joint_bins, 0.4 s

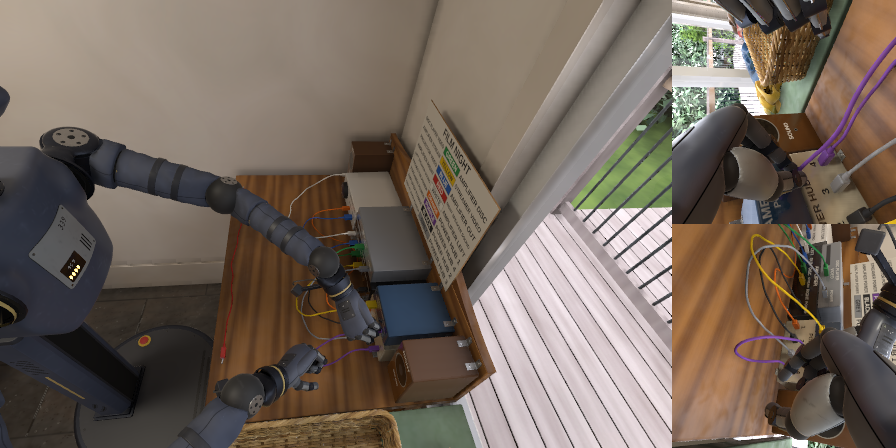R joints 60 57 -78 107 46 -32 -19, 584 -197 85, 60 -16 -78, 32 95 5, 14, tips 15 26 124, 15 68 125, 6 43 74, -10 40 66, -21 40 59. L joints 72 -2 -75 45 73 -36 -63, 720 -116 105, 65 0 -76, 1 100 0, 0, tips 21 -32 127, 18 -44 123, 6 -44 70, -10 -41 63, -22 -40 56. Torso joints 679. Base. Camera 532 -439 870, 14 66 -74, 99 -12 9

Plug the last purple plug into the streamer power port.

130 124 125 120 134 130 122 39 128 128 128 128 128 128 128 128 128 128 128 128 128 128 128 132 133 112 140 131 132 143 0 128 128 128 128 128 128 128 128 128 128 128 128 128 128 128 128 128 128 128
